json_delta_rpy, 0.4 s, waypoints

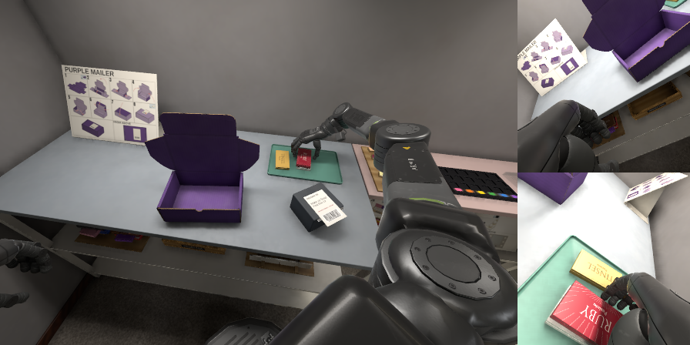R 484 -603 812, 0 0 -100, 74 67 0, 69, tips 15 5 124, 21 89 125, 4 89 125, -12 90 122, -28 91 108. L 404 200 953, 0 0 -100, -82 57 0, 30, tips 15 -24 124, 21 -69 125, 4 -69 125, -12 -70 122, -27 -72 109. Base. Head -36 42. Camera 96 -51 1346, 55 -44 -71, -58 -81 4

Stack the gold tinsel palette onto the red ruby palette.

{"right": {"position": {"x": 12.5, "y": 22.2, "z": 28.6}, "rotation": {"roll": 0.0, "pitch": -0.1, "yaw": 2.4}, "grip": 0.71, "thumb": {"thumb_x": 0.0, "thumb_y": 1.0, "thumb_z": 0.0}, "index": {"index_x": 0.0, "index_y": 0.2, "index_z": 0.0}, "ring": {"ring_x": 0.0, "ring_y": -1.0, "ring_z": 0.0}, "little": {"little_x": -0.2, "little_y": -0.4, "little_z": 0.5}}, "left": {"position": {"x": 0.0, "y": -0.2, "z": 0.0}, "rotation": {"roll": 0.0, "pitch": -0.1, "yaw": 0.0}, "thumb": {"thumb_x": 0.2, "thumb_y": -0.5, "thumb_z": 0.1}, "index": {"index_x": -0.1, "index_y": 0.2, "index_z": 0.0}, "middle": {"middle_x": 0.0, "middle_y": -0.2, "middle_z": -0.1}, "ring": {"ring_x": 0.0, "ring_y": 0.6, "ring_z": 0.1}, "little": {"little_x": 0.1, "little_y": 0.7, "little_z": 0.0}}, "base": {"forward": 0.1, "left": -0.1, "turn_left": 0.0}}
